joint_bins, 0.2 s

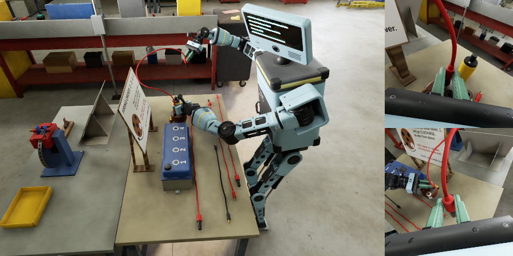R joints 71 82 -40 93 -67 66 -34, 504 -460 386, 58 50 -64, 66 -75 0, 22. L joints 72 -6 -76 58 -139 22 16, 588 -226 168, 52 -75 -40, -82 -57 0, 15. Torso joints 497. Base. Camera 524 1101 1083, -3 -77 -64, -100 5 -1

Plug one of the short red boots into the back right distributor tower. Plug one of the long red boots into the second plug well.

128 128 128 128 128 128 128 3 129 128 127 127 130 128 127 59 128 128 128 128
